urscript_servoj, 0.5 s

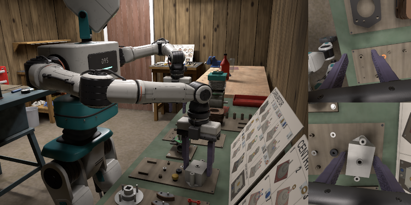R joints 87 22 -96 66 -90 83 -37, 570 -141 37, 0 0 -100, 99 -14 0, 69. L joints 104 64 -106 124 -87 84 -29, 372 264 96, 0 0 -100, 100 3 0, 58. Torso joints 393. Base. Camera 732 -863 480, -38 88 -28, 92 39 -3
servoj([1.5236, 0.3767, -1.6780, 1.1586, -1.5626, 1.4402, -0.6503]) # right
rq_move(118) # right
servoj([1.8174, 1.1117, -1.8440, 2.1618, -1.5100, 1.4659, -0.5095]) # left
rq_move(140) # left
set_torso([0.393])
set_base([0.000, 0.000, 0.0000])

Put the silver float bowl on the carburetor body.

servoj([1.5421, 0.3839, -1.6690, 1.1708, -1.5531, 1.4583, -0.6470]) # right
rq_move(154) # right
servoj([1.8177, 1.1129, -1.8439, 2.1635, -1.5104, 1.4659, -0.5090]) # left
set_base([0.000, 0.000, -0.0002])
